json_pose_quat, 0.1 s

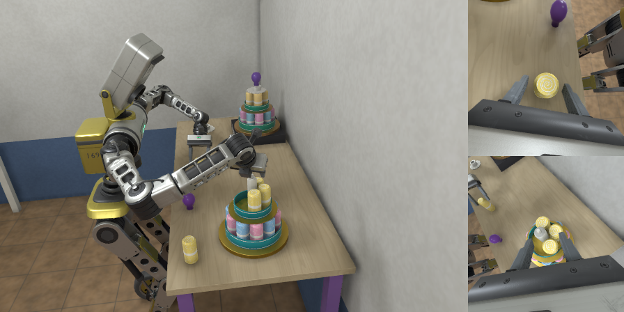R 491 -312 1094, 26 58 -77, 91 -41 0, 51. L 306 168 884, -12 -63 -77, -98 20 0, 68. Base. Camera 351 -1297 1707, 7 87 -48, 99 -11 -5
{"right": {"position": [0.491, -0.312, 1.094], "rotation": [0.185, -0.789, -0.511, -0.287], "gripper": 0.051}, "left": {"position": [0.306, 0.168, 0.884], "rotation": [0.262, 0.595, -0.728, 0.217], "gripper": 0.068}, "base": [0.000, 0.000, 0.000]}

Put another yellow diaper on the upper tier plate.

{"right": {"rotation": [0.185, -0.789, -0.511, -0.286]}, "left": {"position": [0.306, 0.169, 0.884], "gripper": 0.041}}
